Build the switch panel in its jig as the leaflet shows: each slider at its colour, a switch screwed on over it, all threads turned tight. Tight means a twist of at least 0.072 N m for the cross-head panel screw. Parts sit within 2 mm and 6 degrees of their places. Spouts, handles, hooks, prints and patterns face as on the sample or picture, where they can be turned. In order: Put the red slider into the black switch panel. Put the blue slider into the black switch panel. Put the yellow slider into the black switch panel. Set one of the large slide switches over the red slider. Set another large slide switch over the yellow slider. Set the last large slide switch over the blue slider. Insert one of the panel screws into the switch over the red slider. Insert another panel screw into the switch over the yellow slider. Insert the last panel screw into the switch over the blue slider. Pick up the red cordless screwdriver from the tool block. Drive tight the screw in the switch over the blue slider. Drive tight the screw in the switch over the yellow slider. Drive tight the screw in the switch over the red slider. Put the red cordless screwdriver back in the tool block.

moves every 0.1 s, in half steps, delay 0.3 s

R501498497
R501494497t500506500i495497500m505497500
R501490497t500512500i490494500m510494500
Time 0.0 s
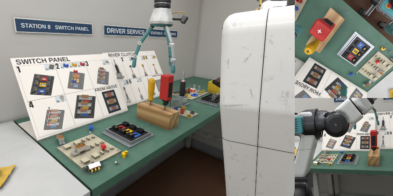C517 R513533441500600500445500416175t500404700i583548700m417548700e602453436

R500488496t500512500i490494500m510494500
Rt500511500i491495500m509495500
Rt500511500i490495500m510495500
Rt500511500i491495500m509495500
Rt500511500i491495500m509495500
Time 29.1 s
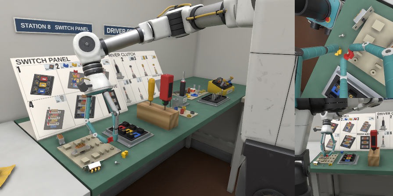C517 R475584388530592474432539562024t500482699i516509699m484509699e531492446

hold
hold
Rm504500499
hold
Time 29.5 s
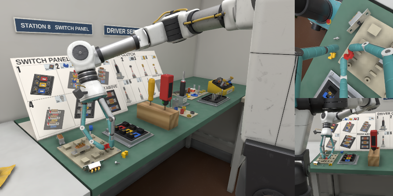C517 R474589388532591472431543559024t500482699i516509700m484509700e528497444

hold
hold
R499504498m504499498
R499510498i496500498m505499498
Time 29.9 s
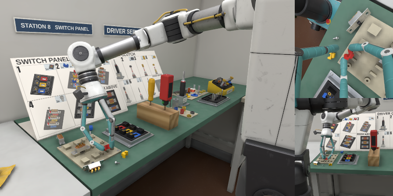C517 R474589388532591472431542559024t500482699i516509700m484509700e528497444

R498514501
R497512503
R493508505
R491502505
R488502507
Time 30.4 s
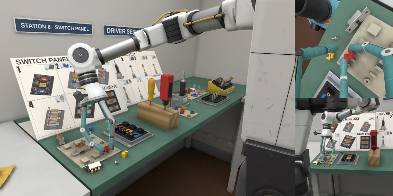C517 R473591388532591472431542559023t500482699i516509699m484509699e528498444

R488502509
R488504509e492498495
R489502506
R493500505
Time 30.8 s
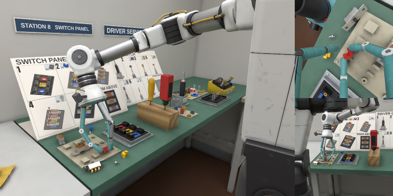C517 R472592389532591472431542559023t500482699i516509699m484509699e527498443

hold
Ri495500500m504500500
hold
hold
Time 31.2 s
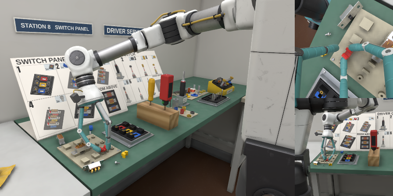C517 R470593391532591472431542559023t500482699i516509699m484509699e526498442

Rm505500499
hold
hold
hold
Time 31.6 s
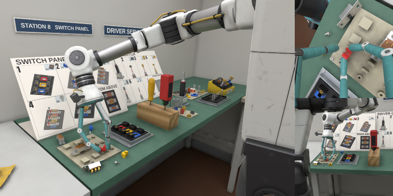C517 R470593391532591472431542559024t500482699i516509700m484509700e526498442

hold
Ri495499498
hold
hold
Rt500494501i500503499m500503499
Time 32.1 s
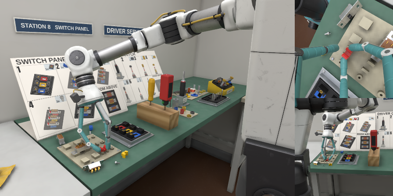C517 R470593391532591472431542559024t500482699i516509700m484509700e526498442

Rt500494500i501503499m499503498
Rt500496500i502503499m498503498
Rm498502499
Ri502500501m497500501
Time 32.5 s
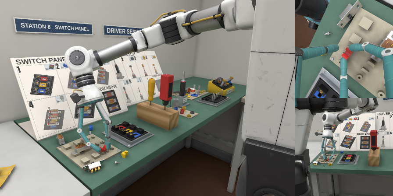C517 R470593391532591472431542559025t500480700i516510699m484509700e526498442

Ri502500501
hold
hold
R501488497
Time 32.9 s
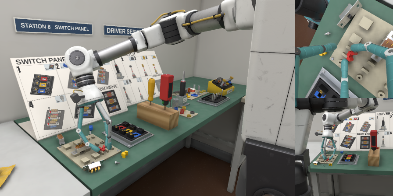C517 R470593391532591472431542559033t500476700i518512699m481513698e526498442

R500478496502500499500t500503500i498498500m501499500
R500464496508504499500t500505500i497497500m503498500
R500460494519510499500t500504500m503498500
R498468490539518501500t500503499i496498499m504498499
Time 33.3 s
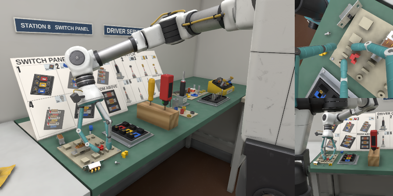C517 R470592391532591472431542559034t500476700i519512699m480512699e526498442

R499480485556526501500t500504499i495497499m505497499
R500490483568532505500t500499500i500500501m500500501
R499496481571536508500t500498501i502501501
R498498484573536513500m498501501
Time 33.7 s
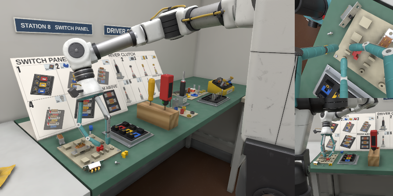C517 R470587391530593480434536566025t500481699i516509699m483510699e524493442

R499500485570536516500
R499500485564532517500
R500500487553526516500
R501504491536518512500
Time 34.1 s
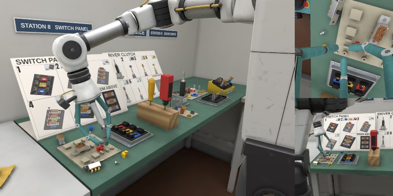C517 R469586391526596512449503586025t500481700i516509700m484510700e514483434

R500506496522510509500
R501506497
hold
hold
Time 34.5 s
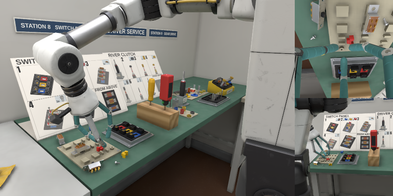C517 R469587391521590539464470588025t500481700i516509700m484510700e503479423

hold
R499494498497498499500t500498500i503501500m498501500
R500488500493496498500t500496500i504502500m496502500
R500488504482486496500e526488531
R499492509470474494500
